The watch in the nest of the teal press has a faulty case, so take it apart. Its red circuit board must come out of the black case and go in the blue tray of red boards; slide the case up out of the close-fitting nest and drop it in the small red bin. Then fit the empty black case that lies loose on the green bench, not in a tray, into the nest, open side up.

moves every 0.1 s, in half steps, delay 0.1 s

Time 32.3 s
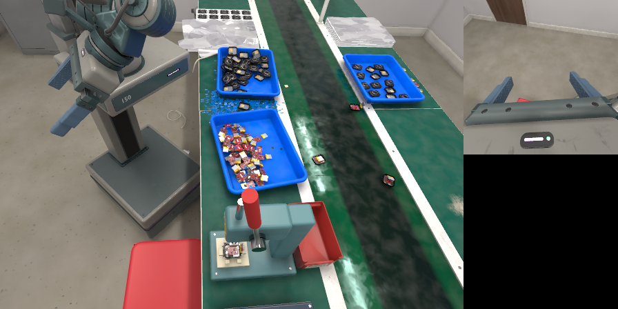C553 R429584334427562470460498592110e417507407

hold
R504504497502494500500
R507508495502486500497
R510512490504478499500
R516516487506470499500
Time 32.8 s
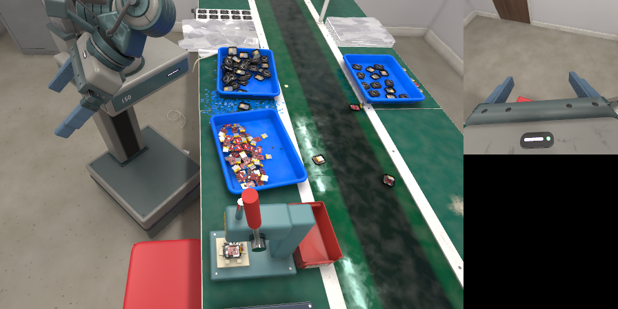C553 R430585333430562464452496587107e417506408

R518520485506464499500
R520522484506464499495
R520522486508464499500
R520522484508462499500
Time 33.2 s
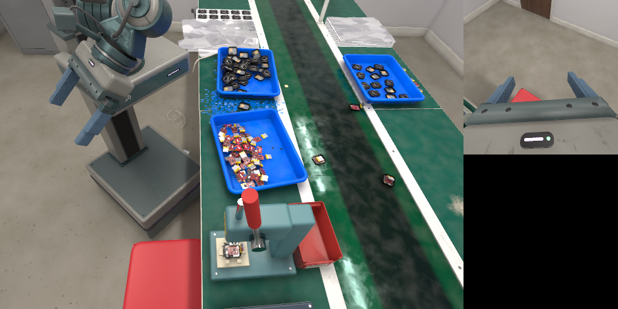C553 R434590329442565451430492571102e416505412

R520520486506462499500
R522520486506464499496
R522522486508464499500
R522522486508462497500
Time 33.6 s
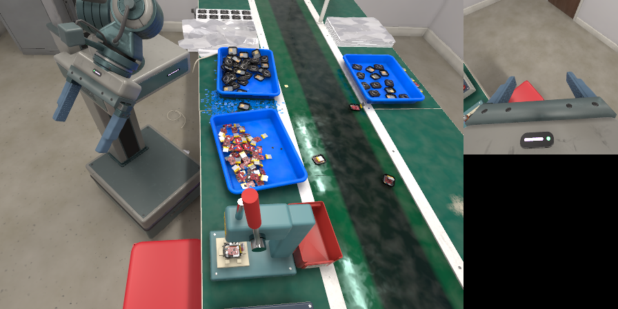C553 R438594327455567441415489552098e416504414

R520522488506462497500
R522522488504464499495
R524524486506464499500e487502496
R524524486506462497497e484502493
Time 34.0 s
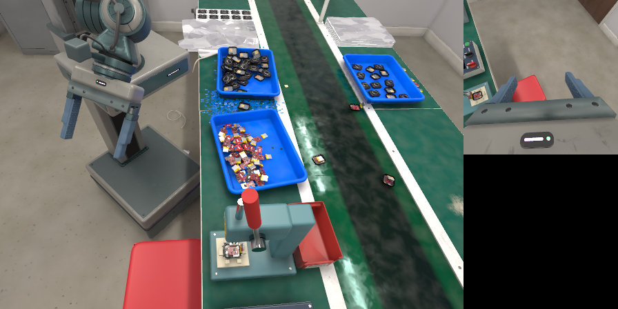C553 R444600323476571434403488522093e414504415

R522524488506462497500
R524524488504464497500
R526526487504464497500
R524526488506462497495
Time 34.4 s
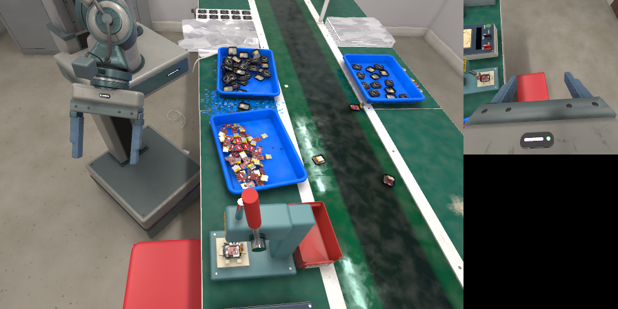C553 R449605321496574433401489494090e411504413

R526526487504462497500
R526526487503464495496
R526528487503464495500
R526528487501462496497
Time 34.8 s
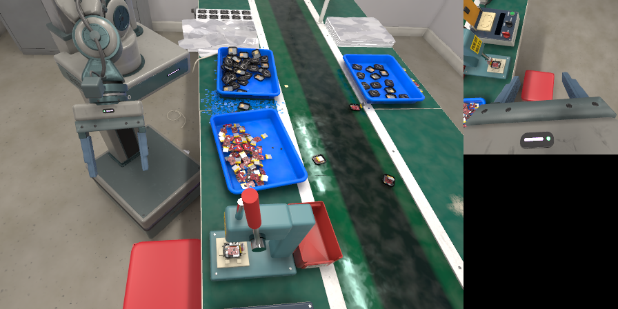C553 R454610318514576436405492470081e408506409

R528528487501462494500
R528528487503464493496
R528530487501464494500
R532532488501462494496
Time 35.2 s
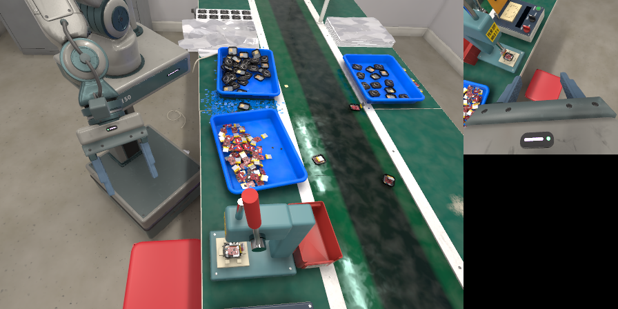C553 R460617315534576444417496444074e402511399

R530530485501464492500
R532532486499464492496
R532534486498464490500
R532534486500464490496
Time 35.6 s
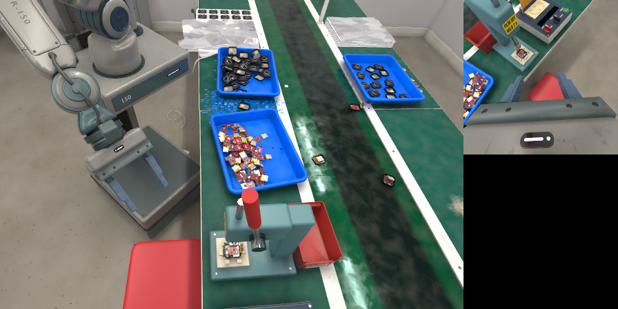C553 R467624313552573456435500424066e393520387

R534536486498464490500
R536538485498464488494e488560445
R534540484498466486500e490566445
R536540483497466484495
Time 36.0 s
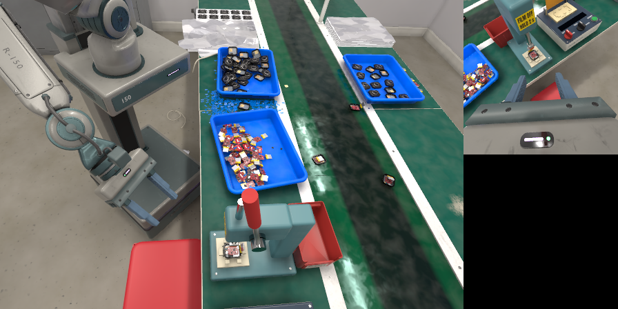C553 R476633309569567474462504408056e388536372

R538540483495466483500
R539542481495468483494
R541544478494470481500
R541546478496470478494e517592450
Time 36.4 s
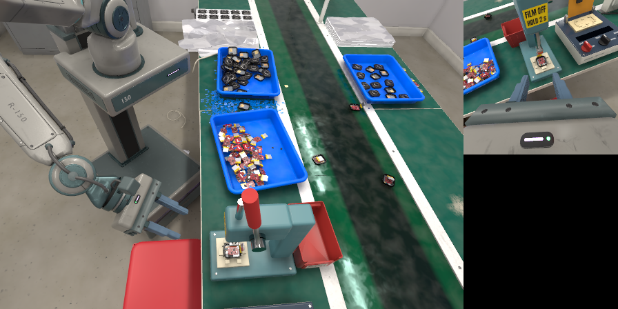C553 R485643305582556491486504401045e388555360

R541546478496472476500e526594455
R543546478493476475497
R536540483494482479500
R524530488497488484500e533560478
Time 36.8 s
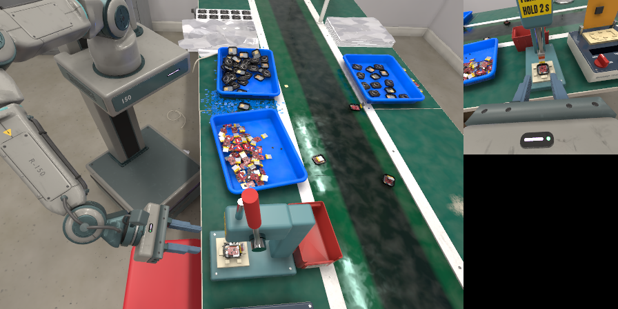C553 R493652300591541505505501400036e394575351

R515516491498492490500e530528488
hold
hold
hold
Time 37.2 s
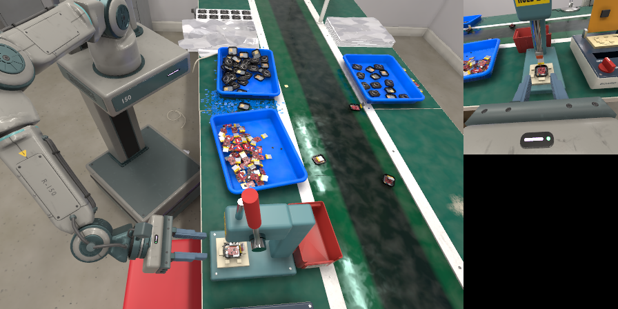C553 R495655299592537509509500400036e398579350

R504500501500500498500
R521506502501500492500
R541514503501500486497
R564522505502500479500
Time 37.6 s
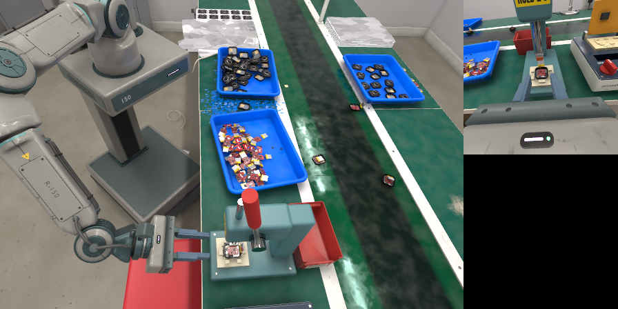C553 R498655300594534509509500400034e398581349

R574524505502500475500
R568522504501502482500
R558516504500502490500
R545508504
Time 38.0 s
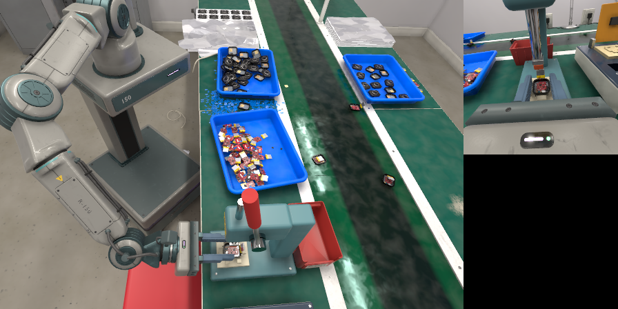C553 R513660301598520509509500400033e405596347

R533506504
R518502501
hold
R500500500
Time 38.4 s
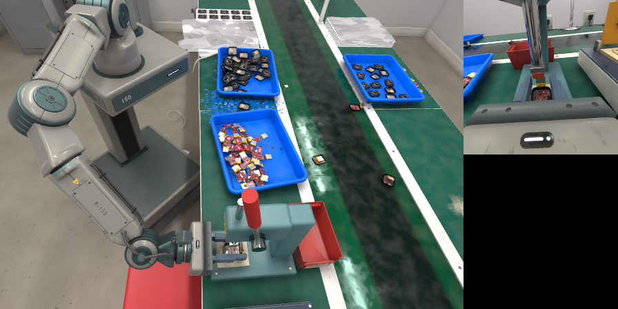C553 R519661301598519509509500400033e410599347

R498500500500500500479
hold
R500500500
hold
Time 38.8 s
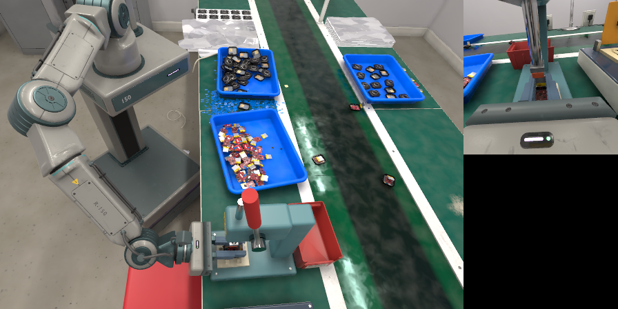C553 R519661301598519509509500400018e410599347

hold
R500500500500500500494
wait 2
R500490502
R500482502
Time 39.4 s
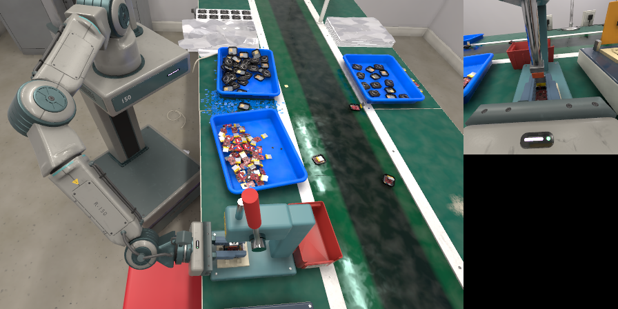C553 R519661301598519509509500400018e410599347

R500478502
R496482501
R475488498e476490500
R453494496e462494501
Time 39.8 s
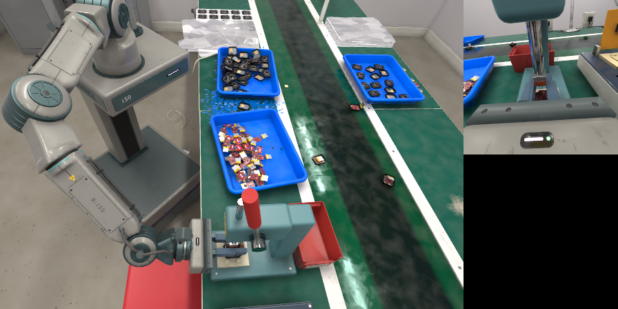C553 R518657302598519509509500400018e407596347

R436496495e456492504
R435492498500498502500e457476508
R446468514500498512500e459436509
R461442531498500525500
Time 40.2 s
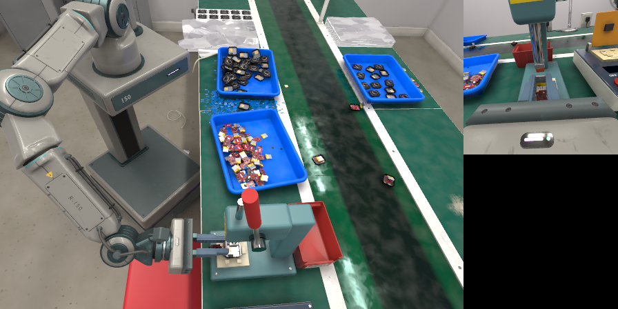C553 R506656301598519509509500400018e400593348

R487430551498502533500
R512440567498502535500
R538466576499500529500
R557490581500500520500
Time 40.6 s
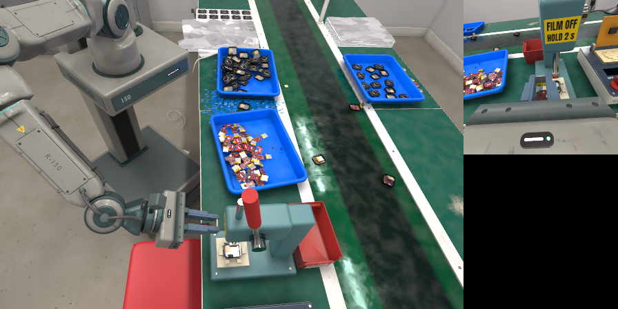C553 R502643311591540507507500400018e396566353

R567504581499502518500
R569506581499502516500
R569506581499502516500
R567506579499502516500
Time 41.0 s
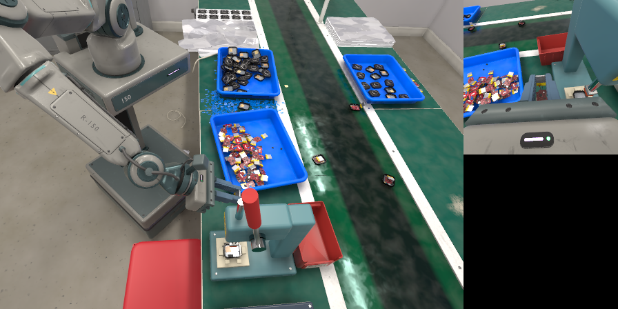C553 R516643329585553506506500400018e405555356

R567506579499502516500
R567506581499502516500
R567508579499502516500
R567512579499502516500
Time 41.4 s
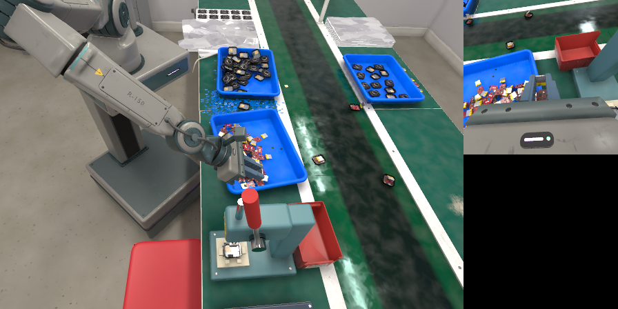C553 R530644346578563504505500400018e418551358

R562526574501502516500
R554540565501502514500e577516509
R543560549500500510500e555548490
R531572535499500506500e536574475
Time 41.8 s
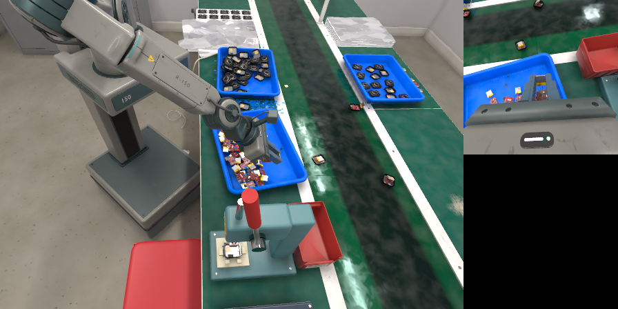C553 R545651364569572503503500400018e438554360

R520576523499500504500
R513570518
R508554509
R502536502500500500512
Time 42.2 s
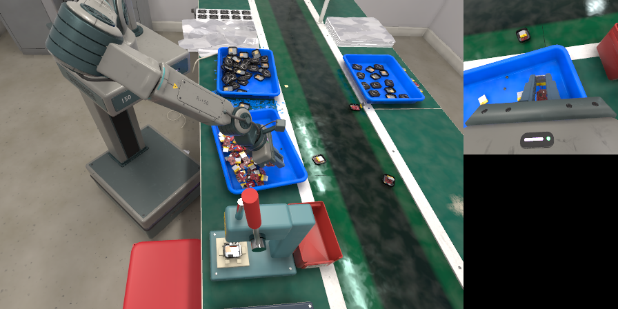C553 R549667369567574502503500400018e441571354

R498518500
hold
R500500500
hold
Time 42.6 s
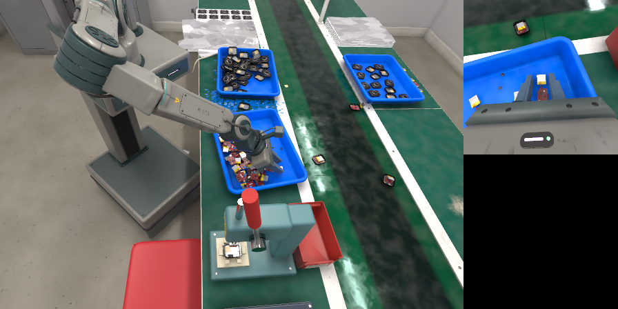C553 R549670369567574502503500400030e441573354

hold
hold
hold
hold
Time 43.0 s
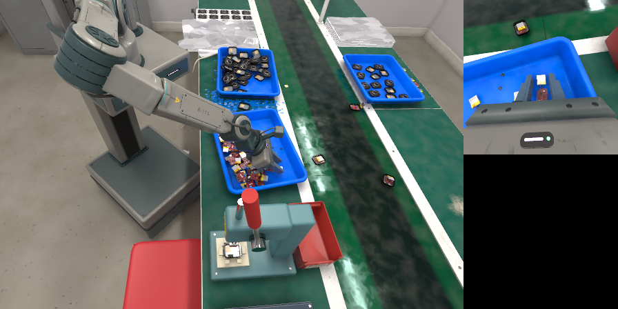C553 R549670369567574502503500400030e441573354

hold
hold
hold
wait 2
R495478497
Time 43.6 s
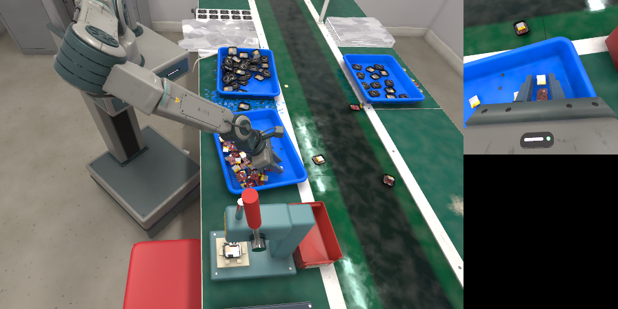C553 R549670369567574502503500400030e441573354

R488454492
R479430487
R472420481500500500503
R461426464502500498500
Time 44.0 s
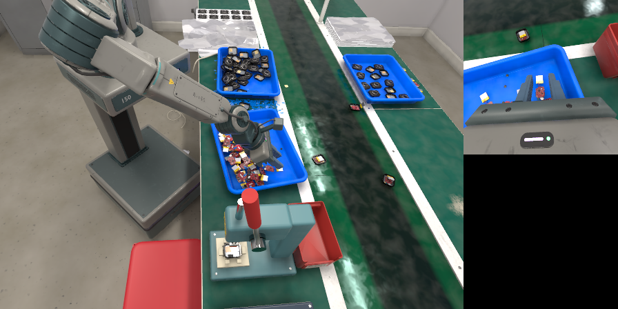C553 R546659367567574502503500400030e440562356

R448442450502498498507
R437466434501498496500
R432484429499498496503
R430496427499498496500
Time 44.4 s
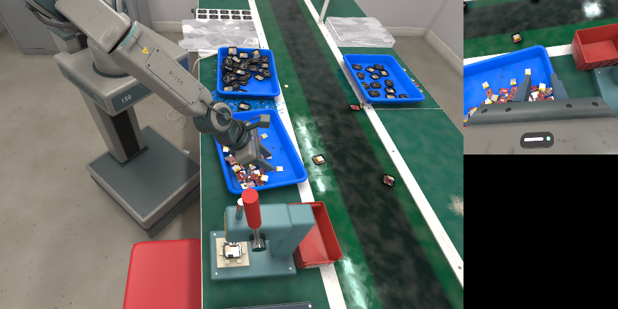C553 R532649353569572503504500400040e431544363

R434496428501496494503
R434498427501496494500
R432498425501498496504
R432496427499498496500
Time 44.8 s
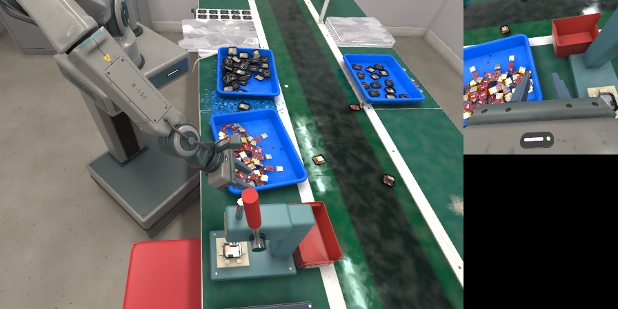C553 R520648339572570505507500400047e424543363

R432496429499498494503
R434500427501498494500
R441504423501498496500
R458516424500498498500
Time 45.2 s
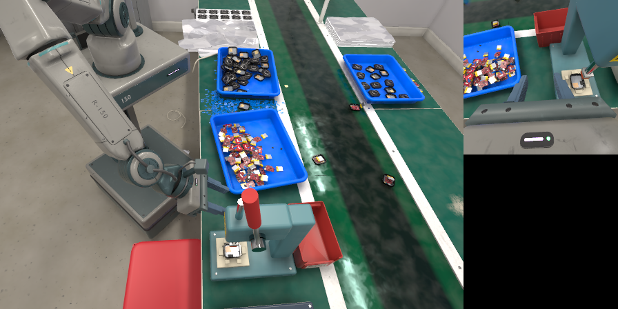C553 R505647323574567506508500400050e417545361

R472526424500498498500
R489534429
R502538435500500498503
R509534450
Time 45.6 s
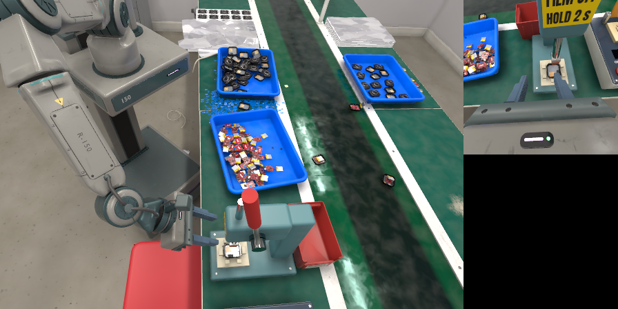C553 R501653306575566508510501400050e418554356

R508526466
R505512483
hold
hold
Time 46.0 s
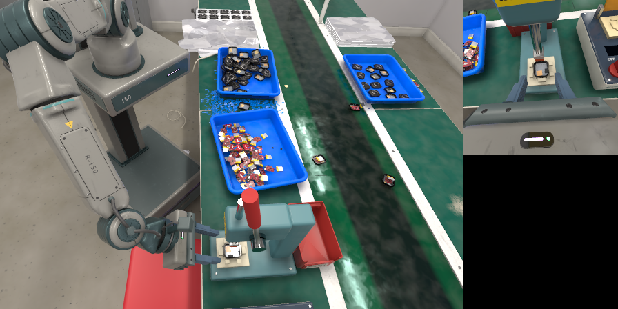C553 R502658300575565507510500400053e422563353

R500500500
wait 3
R523506502
R543512504500500500497
R550520505
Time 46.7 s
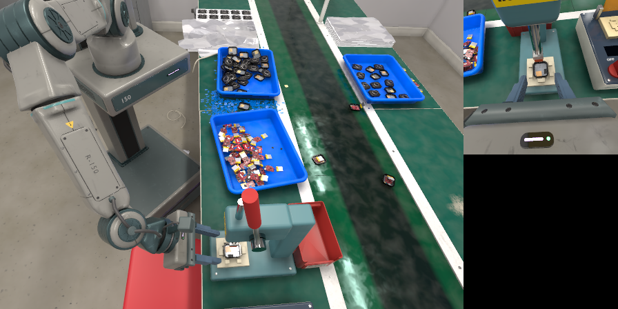C553 R505659300575565507509500400053e425565353

R541522503
R527522501e513526494
R514522501
R502512500
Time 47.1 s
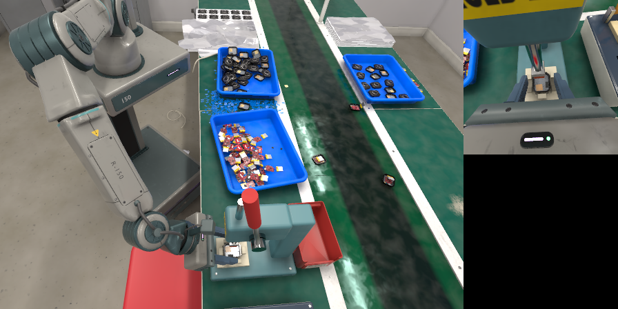C553 R513663301575565507510500400050e428569352

hold
R500500500
R500500500500500500479
hold
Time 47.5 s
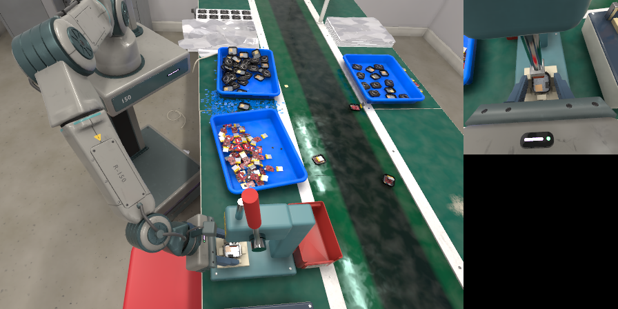C553 R513665301575565507509500400039e428570351

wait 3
R500500500500500500492
hold
hold
R500488500
R496476503
R480472512500502500500
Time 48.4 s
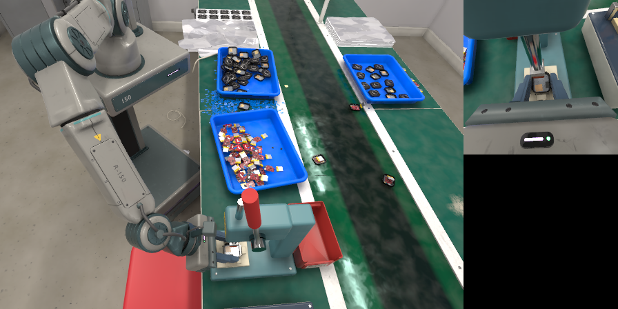C553 R513664301575565507509500400036e428570352

R466474524500504500500
R470470550500514502500
R489466573501526504500
R514468577501534506500
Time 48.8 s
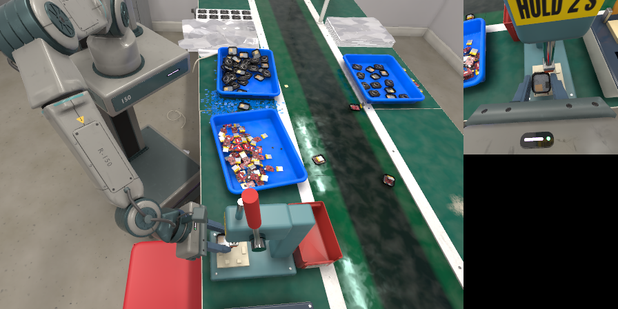C553 R508658307575566503504500400036e422559354

R534474565501536506500
R555480547503536506500
R570482528503536506500e471548477
R580484516503536506500e501564471
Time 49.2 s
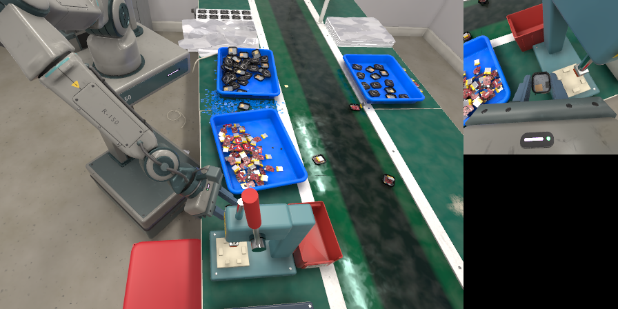C553 R514652321571569484477501403036e413552357

R587484507501538506500e537556477
R591484506501538506500e571538487
R590486504501538504500e591522500
R590488502501538504500e603514510
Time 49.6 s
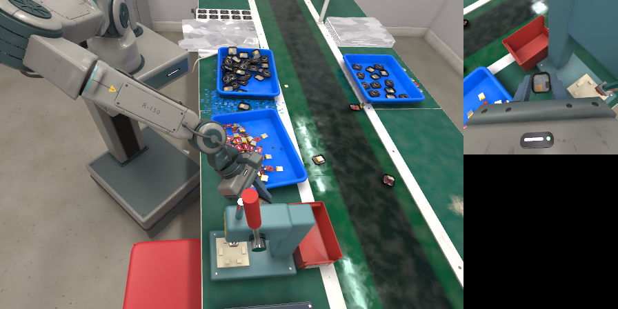C553 R533648324561572467452501412036e420563353

R589492498503538506500e611518517
R588500480503536506500e611530521
R583514465501534504500e608546523
R562536462500526502500
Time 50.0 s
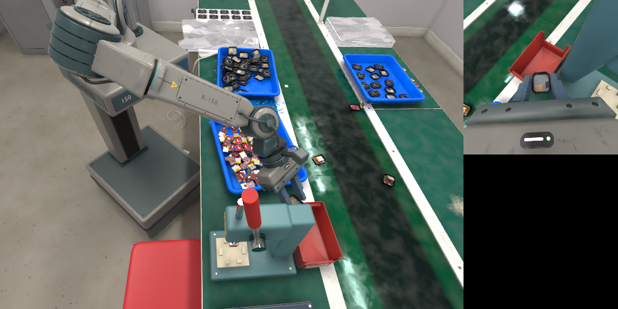C553 R555647322545575452427501432036e449570357

R539556469500514500500
R518558478500506500500
R506546489498502500511
R501526496
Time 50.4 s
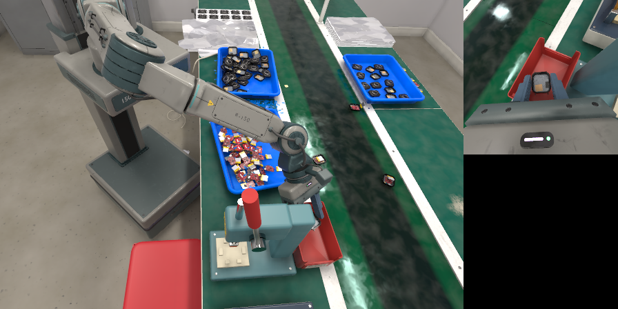C553 R562657316540576448420500440036e458579359

hold
hold
hold
hold
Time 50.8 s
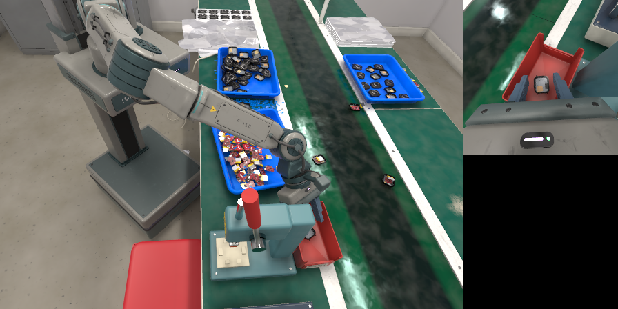C553 R562660316540575448420500440047e459581360

hold
hold
R496478503e489492496
R494454509
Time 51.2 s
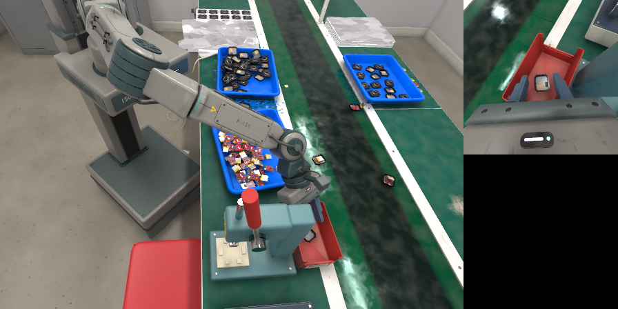C553 R562660316540575448420500440047e459581360

R487436529500494500500
R485434551500488498500
R477456575500484498500e457446496
R474484592500480498500e458464493
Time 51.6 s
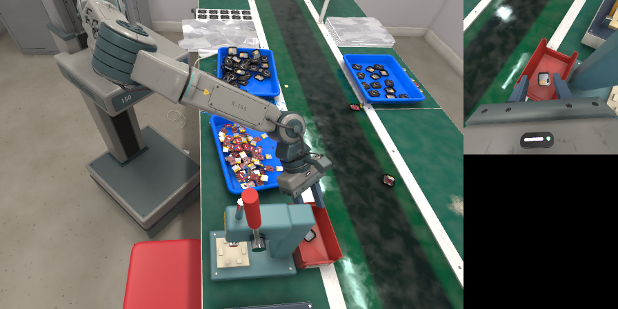C553 R560648322542575449423500436047e453571359

R471498599500476498500e462470495
R471502601500476498500e467472498
R471504601500476498500e471480497
R471506601498476498500e475486496
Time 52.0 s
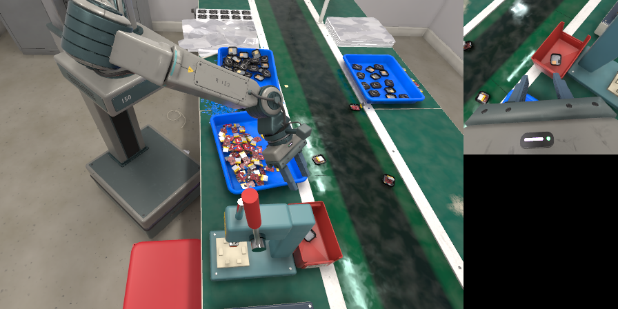C553 R553646346553573457436501423047e443562358

R471506599498478498500e481492497
R473506598500480498500e487496498
R473508596500482500500e493500497
R470510595500484500500e500504498
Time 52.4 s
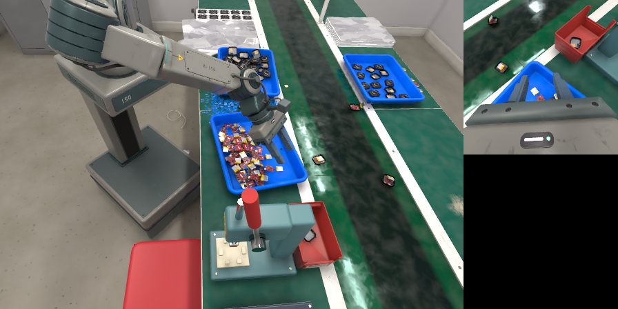C553 R547647364559572464448500415047e441561357

R472512594500486498500e506510497
R472512594500486498503e512516498
R472514594500486498500e518516501
R472514592500488498500e525520502
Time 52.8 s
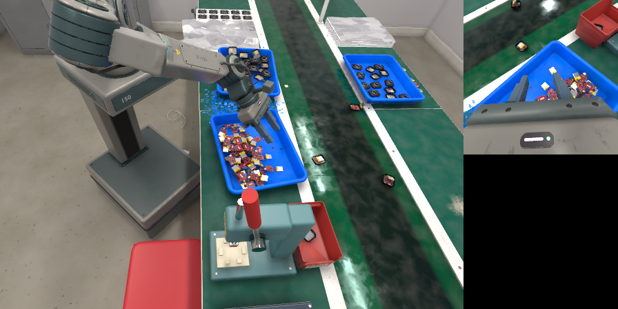C553 R541649385564571471458500409050e442563357

R472516592500490498500e533528502
R472516590497490496500
R473518588497492496500
R473518588500492498503e556534516
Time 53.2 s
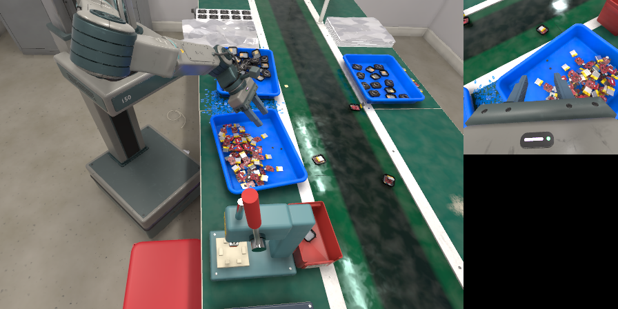C553 R533653407568569476467500406050e452570359

R473518588500492498500e561538522
R473518588500494498500e568542526
R473518586500494498500e571544534
R474518580500494498500e568542537
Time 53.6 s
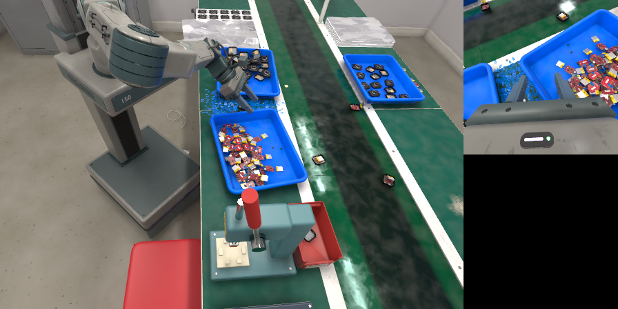C553 R528656424570568479471500404053e462576362

R479514563500496498500e557534536
R486510545500496498500e542524531
R494504523e521512515
Re505506503
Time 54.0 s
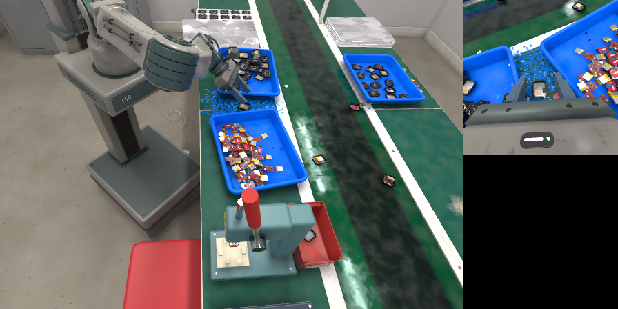C553 R523660439572567481475500403053e475584370

hold
hold
R498520490500500500477
R497542482500500500463
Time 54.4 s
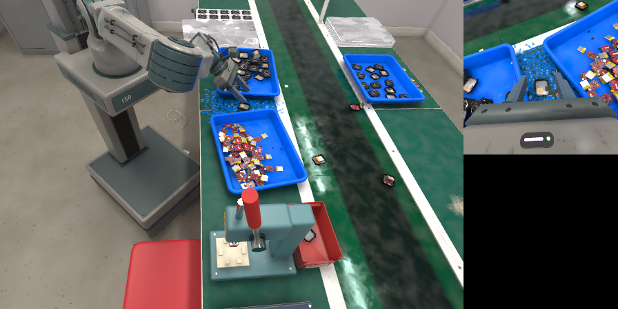C553 R523660439572567482475501403051e475585370

R498546480e493530493
R499542486e495530495
R499532492e498524498
R497522496e500518502
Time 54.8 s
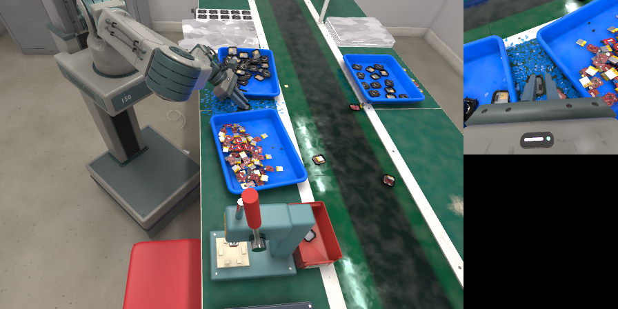C553 R523669436572567481475500403016e474590368

Re500508502
R500502500
hold
R500500500500500500484
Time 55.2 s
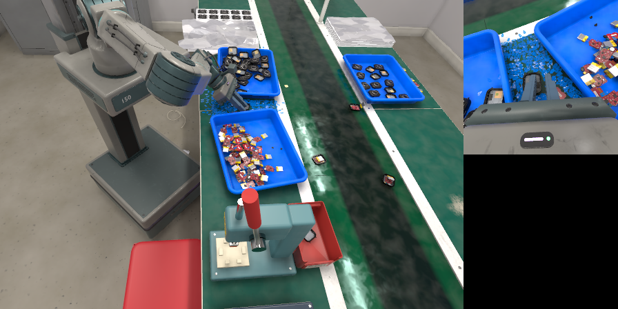C553 R523672435572567481475501403016e474592368

hold
hold
hold
hold
